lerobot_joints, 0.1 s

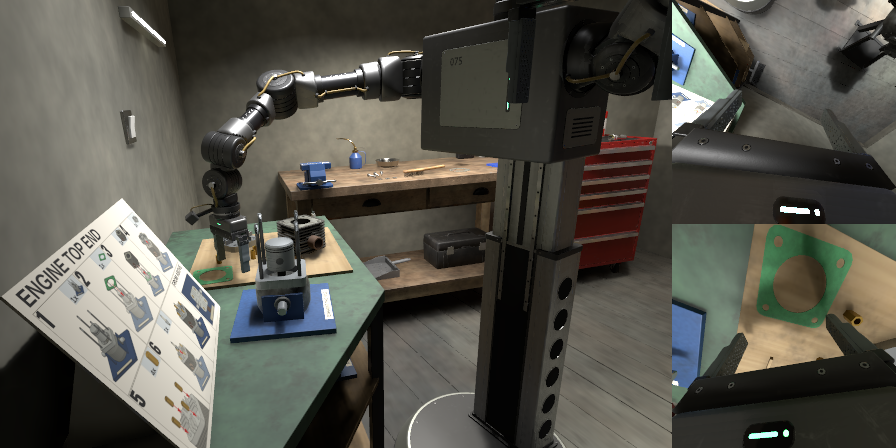R joints 88 29 -125 66 -56 12 -62, 605 -349 43, 0 0 -100, 23 -97 0, 110. L joints -31 140 36 101 -74 39 136, 484 408 428, 0 0 -100, 0 100 0, 110. Torso joints 852. Base. Camera 848 605 425, -48 -83 -30, -86 51 -4
{"right_j1.pos": 87.9, "right_j2.pos": 29.2, "right_j3.pos": -124.8, "right_j4.pos": 66.3, "right_j5.pos": -55.9, "right_j6.pos": 11.9, "right_j7.pos": -61.7, "right_grip.pos": 100, "left_j1.pos": -30.8, "left_j2.pos": 140.4, "left_j3.pos": 36.2, "left_j4.pos": 100.7, "left_j5.pos": -74.2, "left_j6.pos": 39.2, "left_j7.pos": 135.5, "left_grip.pos": 100, "t1.pos": 852.4, "forward.pos": 0.0, "left.pos": 0.0, "turn_left.pos": 0.0}

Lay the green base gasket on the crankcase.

{"right_j1.pos": 88.2, "right_j2.pos": 27.7, "right_j3.pos": -125.6, "right_j4.pos": 61.9, "right_j5.pos": -56.2, "right_j6.pos": 14.7, "right_j7.pos": -81.4, "right_grip.pos": 100, "left_j1.pos": -30.9, "left_j2.pos": 140.3, "left_j3.pos": 36.3, "left_j4.pos": 100.8, "left_j5.pos": -74.1, "left_j6.pos": 39.1, "left_j7.pos": 135.6, "left_grip.pos": 100, "t1.pos": 852.9, "forward.pos": 0.0, "left.pos": 0.0, "turn_left.pos": 0.0}
